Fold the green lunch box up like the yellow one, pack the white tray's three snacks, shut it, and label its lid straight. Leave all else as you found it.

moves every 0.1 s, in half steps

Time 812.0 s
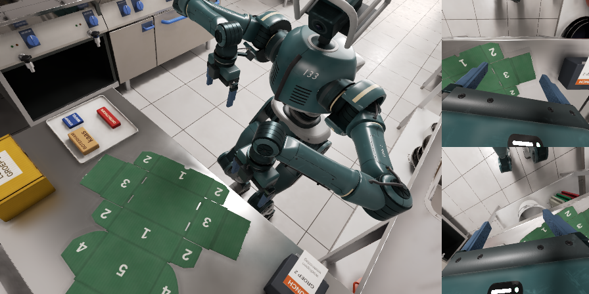C553 R519654418500600499555500416110e487611485 L540664337500600500555500416110e610626314

hold
R500494500 L500494500
R500482500e500482500 L500482500e500482500
R500466500e500464500 L500466500e500464500
R500454500e500454500 L500452500e500454500
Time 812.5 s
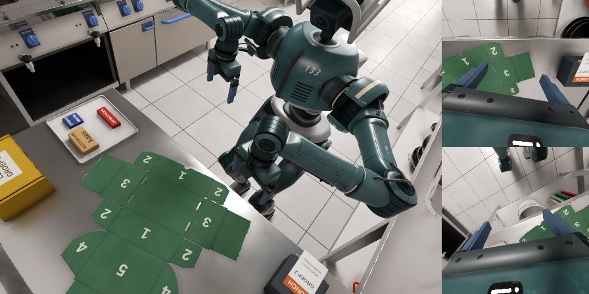C553 R519648418500600499555500416110e487608485 L540658337500600500555500416110e609622314

R500446500e501452498 L500446500e499452502
R500448500e501454498 L500450500e499454502
R500456500e500458500 L500458500e500458500
R500462500e500460500 L500460500e500460500
R500464500e500462500 L500462500e500462500
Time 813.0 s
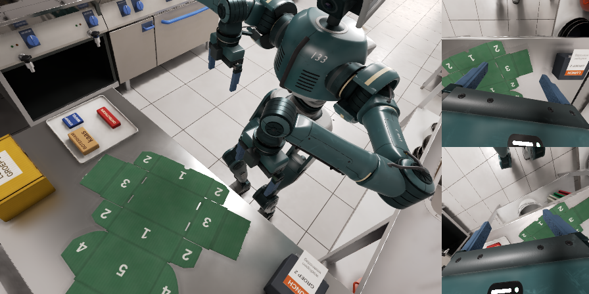C553 R519636418500600499555500416110e488596485 L540646337500600500555500416110e609610314

R500472500e499466502 L500472500e501466498
Re497480501 Le503480499
hold
hold
hold
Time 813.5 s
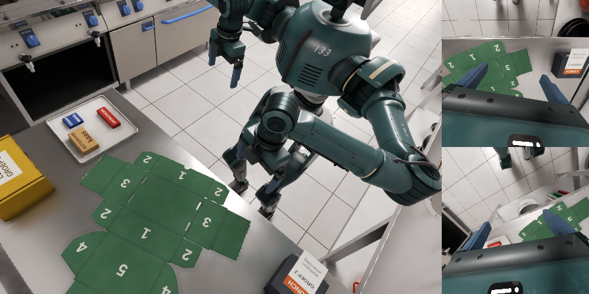C553 R519633418500600499555500416110e487591485 L540643337500600500555500416110e610605314

hold
B501499502
B506496512
B514490529
B523485546
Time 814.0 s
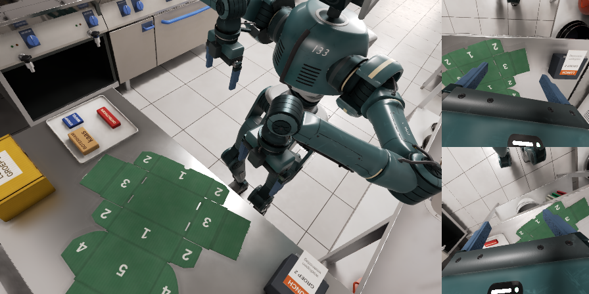C553 R516633413500600499559500420110e483591481 L542643333500600500559500420110e611605314

B528482557
B530481559
B526483552
B518488537
B509494518
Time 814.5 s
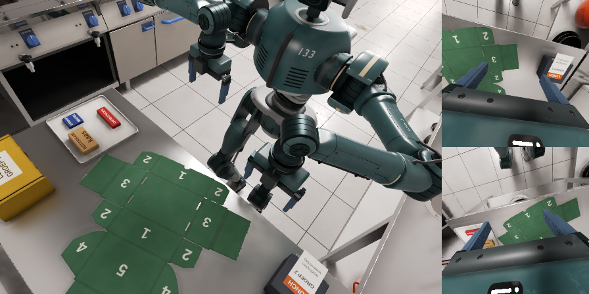C553 R507633397500600499573499431110e462591456 L547643323500600500573500431110e620605317

hold
hold
hold
hold
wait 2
L498502503502498501500
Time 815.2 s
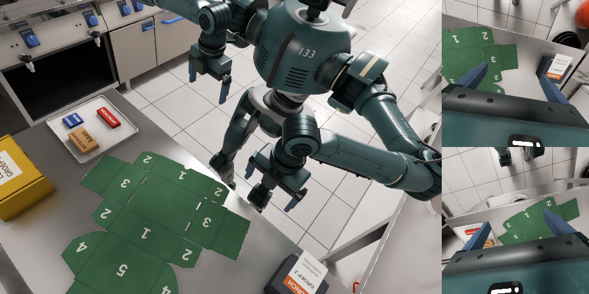C553 R508633397500600499573500431110e461591455 L547643323500600500573500431110e620605317

L495506511506496502500
L490510518512494501500
L486512524516490501500e493500500
L481514535522486503500e493500500
L477516545527484504500e496504499
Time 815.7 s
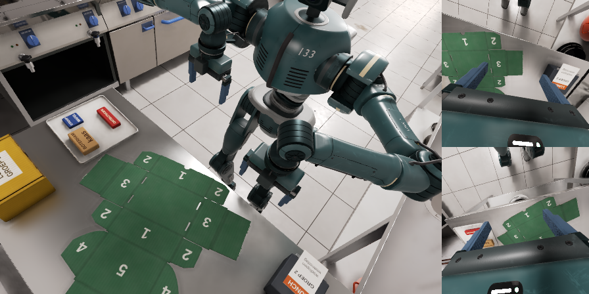C553 R507633397500600499573500431110e461591455 L544646329498599512578509438110e618606317

L472516551532478503500e488508499
L469516556538474502500e488510499
L464514563543468501500e486510500
L459508567548462497500e486510500
L454500568552458492500e483510500
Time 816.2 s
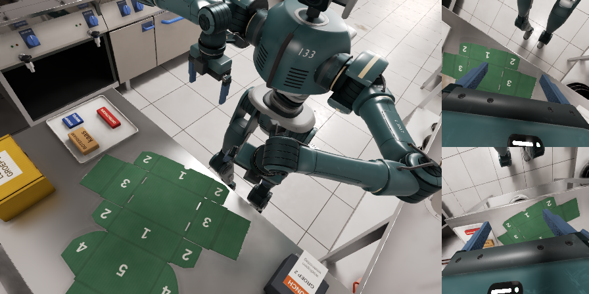C553 R508633397500600499573500431110e461591455 L535649344490589545591526468110e615609317

L448494566557454488500e483514500
L443490562562448484500e480518501
Re500498500 L437484554566442478500e483516500
L430482542568438472500e481518499
L420480528573436465500e482520502
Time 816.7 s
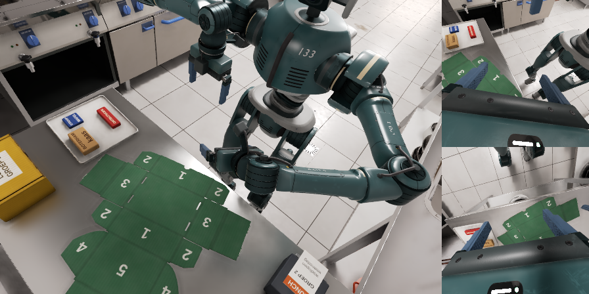C553 R508633397500600499573500431110e461591455 L519646360472555578595509528110e610612317

L414482512576434460500e479518502
L409488491578430454500e476520503
L408498471581430449500e481526504
L409512452585428444500e478522504
L411526432588426442500e482522505
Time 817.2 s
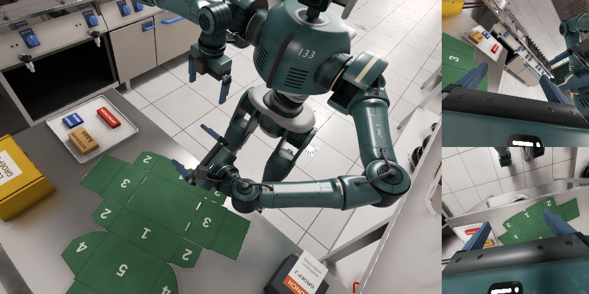C553 R507633397500600499573500431110e461591455 L495645356436518575551437559110e604618318

L415532408589424445500e487524505
L424534385589420452500e492524504
L440538369589418455500e498520503
L459550362591420456500e498518503
L482568364593420457500e498520503
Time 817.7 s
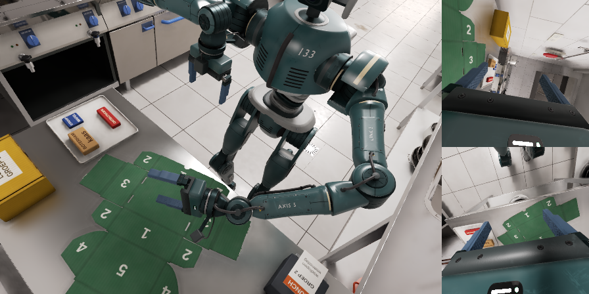C553 R508633397500600499573500431110e461591455 L477655326404513525485401495110e600623319

L503586371594420458500
L525586382593422460500
L542572393590424465500e512518501
L555556409586428470500e516516499
L564550432582436472500e520514499
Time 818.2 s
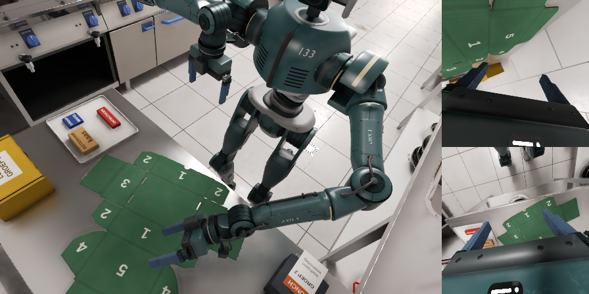C553 R507633397500600499573500431110e461591455 L484675296413547482490449414110e602628319

L565544458581444473500e520510499
L565538484580452475500e520506499
L563530504577458476500e517506500
L559520521574464478500e516506499
L552510533570470480500e517506500
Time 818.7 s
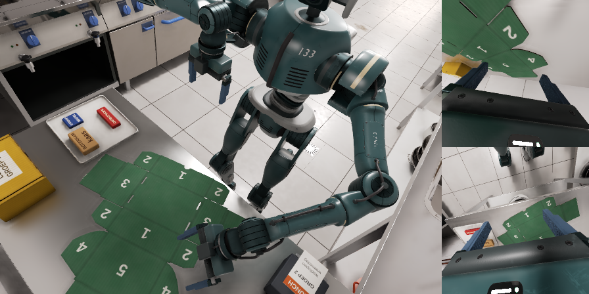C553 R507633397500600499573499431110e461591455 L501684293435576494528517406110e607630319

L548500540566478482500
L541490543562482484500
L537484542555486487500
L532478541548492490500
L528476536543496491500
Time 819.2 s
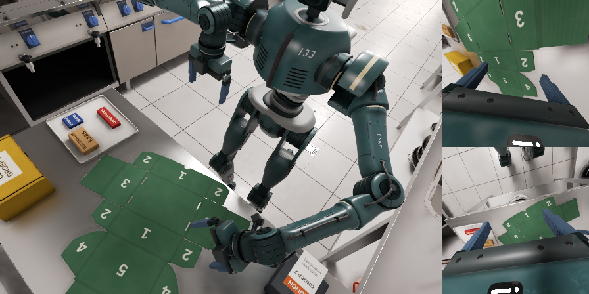C553 R507633397500600499573499431110e461591455 L512681304444578527547557432110e611631319

L525476531537496492500
L521478526531498494500
L517480521525500495500
L513484516518500495500
L508488510511500498500
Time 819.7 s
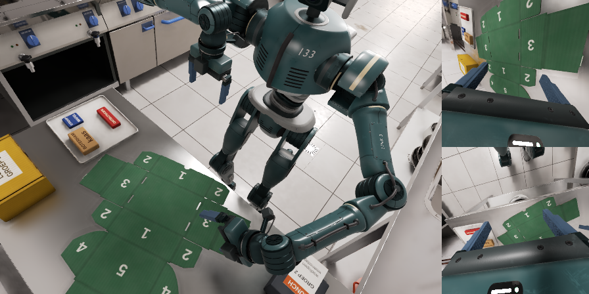C553 R508633397500600499573500431110e461591455 L517675310448572547552570450110e613631319

L502494504
hold
hold
hold
R507502500501500496500
R520504499501502488500
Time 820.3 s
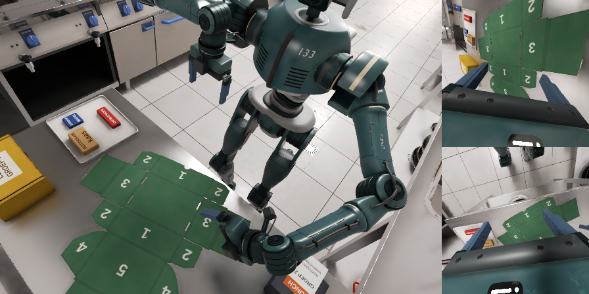C553 R508633397501600499573499431110e461591455 L517675311448571548552571452110e613631319

R533506498499504480500e499504502
R544504499500508471500e497508505
R556502500502510465500e495514504
R569498499503514456500e495518504
R578488496505518447500e494520505
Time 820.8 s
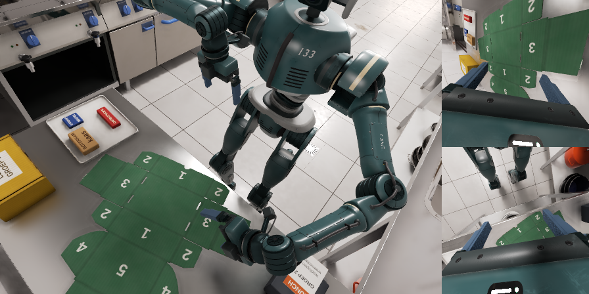C553 R521634397529596499564480426110e460594456 L517675311448571548552571452110e613631319

R585476493506522441500e493524507 Le501506503
R587462487510528436500e493526507
R586448481514532430500e492530509
R577432473519538423500e492532512
R560418461524544419500e493530514
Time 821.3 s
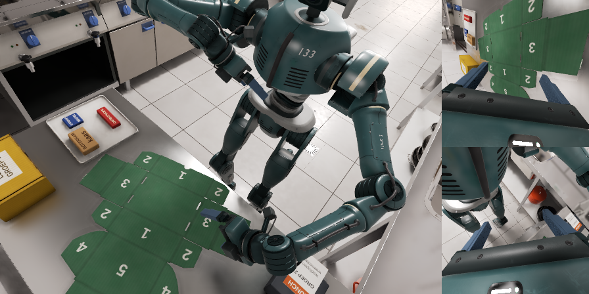C553 R543623392578563492522462410110e458601457 L517674311448571548552571452110e613632319

R541410448529548418500e493532514
R516406434535552417500e494536513
R488412422543556416500e493538517
R459424411549560415500e496538517
R433446403555560416500e496538517 Le498498499
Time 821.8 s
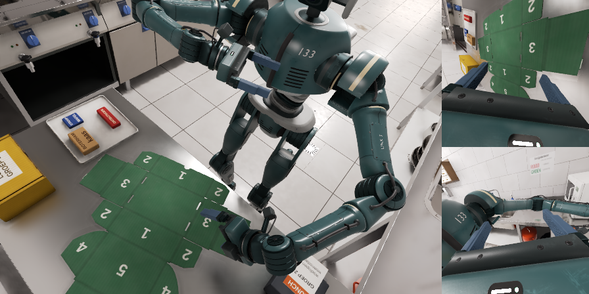C553 R545600374591503458458503409110e457609461 L517674311448571548552571452110e613632319

R410476402560560420500e496536517
R391508404563560422500e499536516 L500500500
R384540415566558424500
R382572431570556429500
R387602449572554433500e500532522
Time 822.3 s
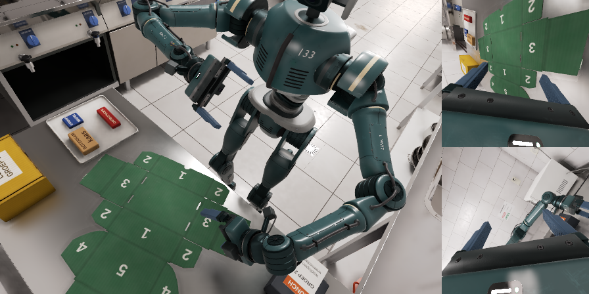C553 R517605351549490413452580464110e456618465 L517674311448571548552571452110e613632319

R397622470573552436500e502532518
R412636493573546443500e503528517
R430640513569542448500e502524518
R448638530568538454500e504522512
R465630544565532458500e503520514
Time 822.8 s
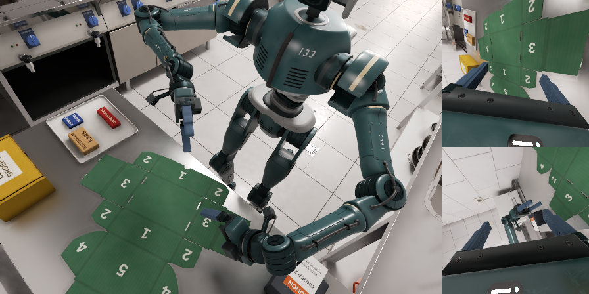C553 R495640351515535408501593536110e457625470 L517675311448571548552571452110e613632319

R478616553559528463500e503516514
R489604558555524470500e503512509
R499586558549518475500e502514511
R503570553541514479500
R504554547533512484500
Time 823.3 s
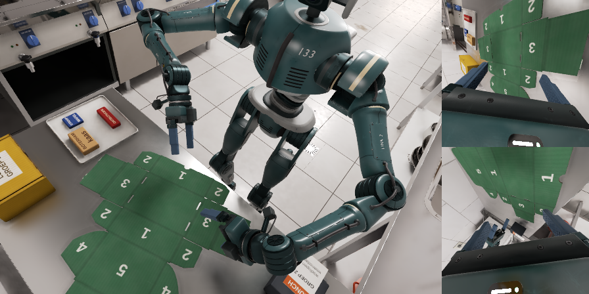C553 R493666365513571430534563570110e458629473 L517675311448571548552571452110e613632319

R504538537525510488500
R505524525517506492500
R504512512509502494500
hold
hold
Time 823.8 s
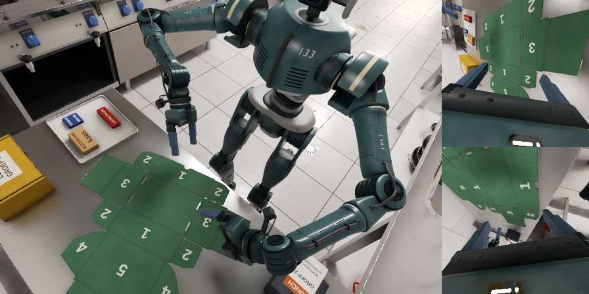C553 R494672371515579440542550576110e458630474 L517675311448571548552571452110e613632319

R489512473507496497484
R479526449513494492468
R475532437515494489500
R477532438515494489464
R477530438514494490500
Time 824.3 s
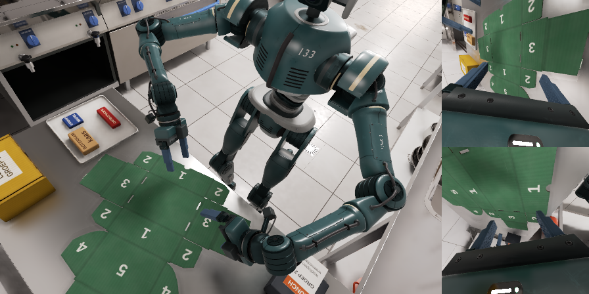C553 R489678360524583450542538583080e459632461 L517675311448571548552571452110e613632319

R475530437514494490466
R474532439514494490500
R477530445514494490500
R487520467
R494506488
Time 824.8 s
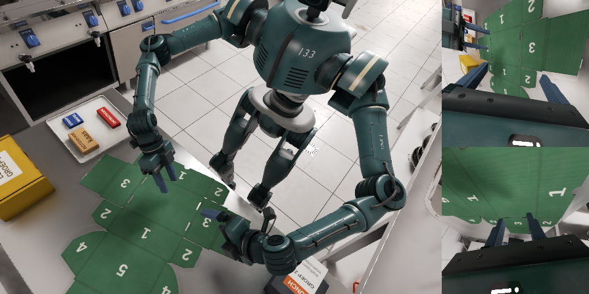C553 R484685345534586461539524589046e465635442 L517675311448571548552571452110e613632319

R496500499500502500500
hold
hold
R498544499
R497582498
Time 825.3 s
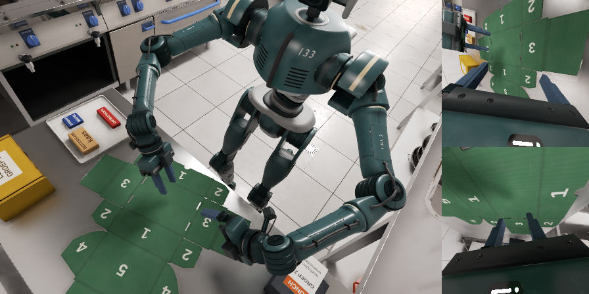C553 R483688345533586461540524588046e466636441 L518674311448571548552571452110e613632319

R498582499
R502554501
R518526512
R536514525
R549514531e488502528
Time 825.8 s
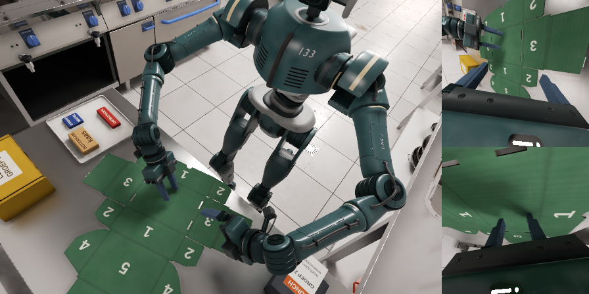C553 R486699347533586460540525588045e468642443 L517674311448571548552571452110e613632319

R549514534
R551514535
R551512535
R551512535
R551512535
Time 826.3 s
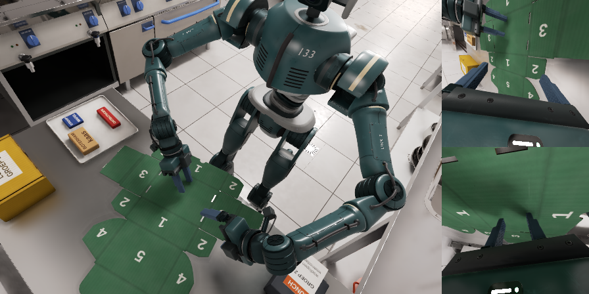C553 R497700354533586460540525588045e465642449 L517675311448571548552571452110e613632319

R551512535
R548512533
R533512523
R517508514
R508492520
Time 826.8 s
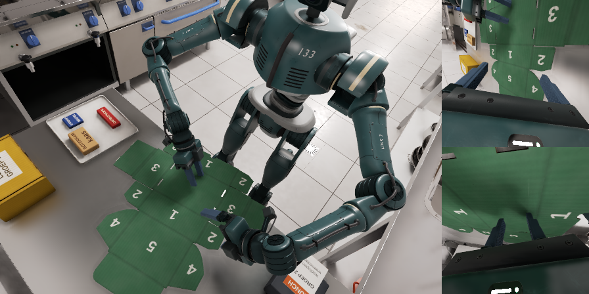C553 R506700360533586461540525588045e465643453 L517675311448571548552571452110e613632319

R506474533
R502470550e482476544
R501478566
R503490577
R503498580
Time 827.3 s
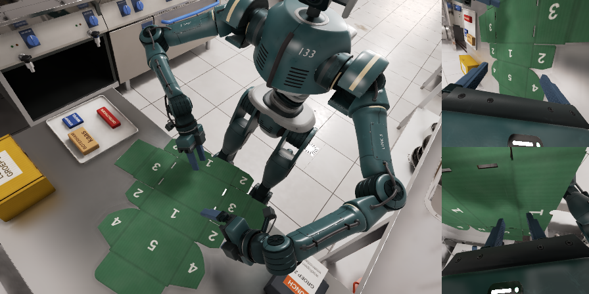C553 R507695375533586461540525588046e461639465 L517674311448571548552571452110e613632319

R502498582
R503498577
R502500550
hold
hold
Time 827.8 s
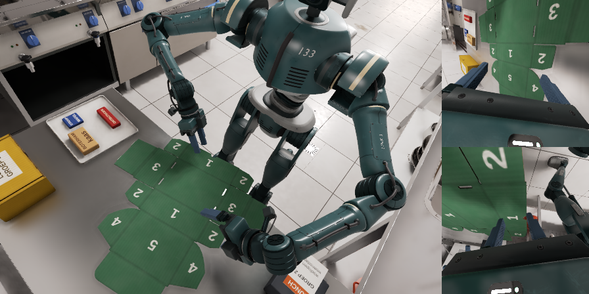C553 R507694390533586461540525588046e460636480 L517674311448571548552571452110e613632319

hold
R503512502488502506503
R508522506475504512505
R514526507468504515500
R514526507470504516500
